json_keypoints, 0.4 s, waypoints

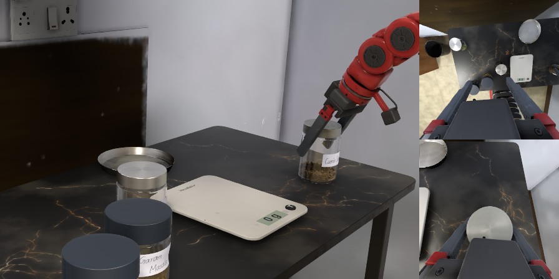R 586 -335 809, 49 -7 -87, -13 -99 0, 75. L 696 172 1147, 0 0 -100, 0 -100 0, 80. Camera 39 737 1180, 57 -76 -30, -79 -61 6
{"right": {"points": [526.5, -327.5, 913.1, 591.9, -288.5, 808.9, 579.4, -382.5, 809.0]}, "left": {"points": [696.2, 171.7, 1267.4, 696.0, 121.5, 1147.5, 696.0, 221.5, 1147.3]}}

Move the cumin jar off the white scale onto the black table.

{"right": {"points": [526.2, -326.5, 912.4, 592.2, -285.5, 808.2, 578.3, -384.5, 808.3]}, "left": {"points": [696.2, 171.5, 1267.5, 696.1, 121.3, 1147.6, 696.1, 221.3, 1147.4]}}
